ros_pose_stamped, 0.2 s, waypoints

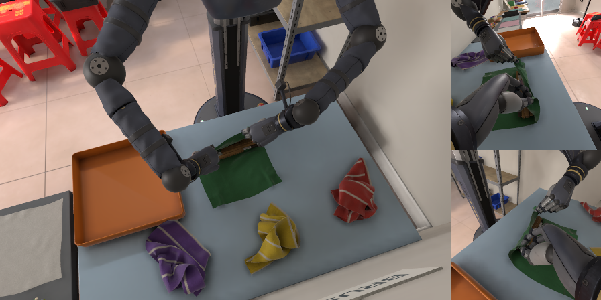R 441 -256 70, -46 -11 -88, -22 98 -1, 0, tips 18 50 121, 23 68 125, 6 42 123, -10 42 57, -22 41 52. L 400 -70 70, -46 -11 -88, -24 97 0, 0, tips 21 -47 124, 23 -61 124, 7 -48 127, -10 -43 56, -22 -42 51. Base. Camera 829 -262 847, -44 10 -89, 28 96 -3
right_pose: {position: {x: 0.4407, y: -0.2564, z: 0.0695}, orientation: {x: 0.104, y: -0.964, z: 0.033, w: 0.241}}
right_gripper: {position: 0.0000}
right_thumb: {thumb_x: 0.0181, thumb_y: 0.0499, thumb_z: 0.1211}
right_index: {index_x: 0.0229, index_y: 0.0683, index_z: 0.1247}
right_middle: {middle_x: 0.0056, middle_y: 0.0417, middle_z: 0.1225}
right_ring: {ring_x: -0.0098, ring_y: 0.0424, ring_z: 0.0573}
right_little: {little_x: -0.0220, little_y: 0.0409, little_z: 0.0520}
left_pose: {position: {x: 0.4005, y: -0.0700, z: 0.0696}, orientation: {x: 0.116, y: -0.963, z: 0.028, w: 0.240}}
left_gripper: {position: 0.0000}
left_thumb: {thumb_x: 0.0207, thumb_y: -0.0471, thumb_z: 0.1243}
left_index: {index_x: 0.0230, index_y: -0.0615, index_z: 0.1244}
left_middle: {middle_x: 0.0074, middle_y: -0.0484, middle_z: 0.1267}
left_ring: {ring_x: -0.0105, ring_y: -0.0433, ring_z: 0.0556}
left_little: {little_x: -0.0221, little_y: -0.0416, little_z: 0.0511}
base: {forward: 0.0000, left: 0.0000, turn_left: 0.000}

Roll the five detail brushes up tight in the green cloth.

right_pose: {position: {x: 0.4405, y: -0.2565, z: 0.0695}, orientation: {x: 0.104, y: -0.964, z: 0.034, w: 0.241}}
right_thumb: {thumb_x: 0.0154, thumb_y: 0.0472, thumb_z: 0.1221}
right_index: {index_x: 0.0229, index_y: 0.0684, index_z: 0.1247}
right_middle: {middle_x: 0.0059, middle_y: 0.0433, middle_z: 0.1233}
right_ring: {ring_x: -0.0099, ring_y: 0.0427, ring_z: 0.0571}
right_little: {little_x: -0.0210, little_y: 0.0410, little_z: 0.0529}
left_pose: {position: {x: 0.4005, y: -0.0698, z: 0.0696}, orientation: {x: 0.117, y: -0.963, z: 0.027, w: 0.239}}
left_thumb: {thumb_x: 0.0162, thumb_y: -0.0607, thumb_z: 0.1192}
left_index: {index_x: 0.0223, index_y: -0.0574, index_z: 0.1233}
left_middle: {middle_x: 0.0048, middle_y: -0.0389, middle_z: 0.1214}
left_ring: {ring_x: -0.0107, ring_y: -0.0437, ring_z: 0.0553}
left_little: {little_x: -0.0216, little_y: -0.0415, little_z: 0.0511}
base: {forward: 0.0001, left: 0.0000, turn_left: 0.000}
